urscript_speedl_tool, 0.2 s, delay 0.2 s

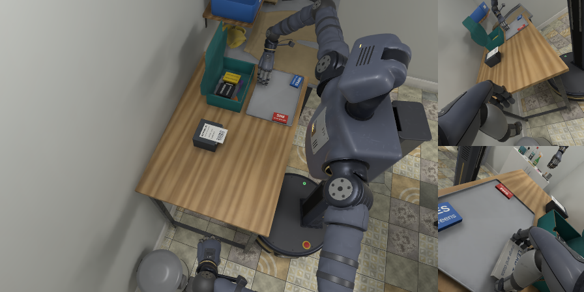R 245 1197 1044, -1 100 -2, -25 -2 -97, 80, tips 16 -1 125, 21 94 125, 4 94 125, -13 92 121, -27 88 110. L -28 1052 121, -1 100 0, -8 0 -100, 38, tips 15 -20 125, 21 -73 125, 4 -73 126, -13 -73 121, -28 -76 109. Base. Camera 1217, -1 89 46, 100 1 0

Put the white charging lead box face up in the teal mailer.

speedl(in_tool([-0.009, 0.021, -0.125, 0.00, 0.00, 0.00]), a=5) # right
rq_move(80) # right
set_thumb([0.000, 0.000, 0.000]) # right
set_index([0.000, 0.000, 0.000]) # right
set_middle([0.000, 0.000, 0.000]) # right
set_ring([0.000, 0.000, 0.000]) # right
set_little([0.000, 0.000, 0.000]) # right
speedl(in_tool([0.000, 0.000, 0.000, 0.00, 0.00, 0.00]), a=5) # left
rq_move(153) # left
set_thumb([0.000, 0.000, 0.000]) # left
set_index([0.000, 0.000, 0.000]) # left
set_middle([0.000, 0.000, 0.000]) # left
set_ring([0.000, 0.000, 0.000]) # left
set_little([0.000, 0.000, 0.000]) # left
set_base([0.000, 0.000, 0.00])
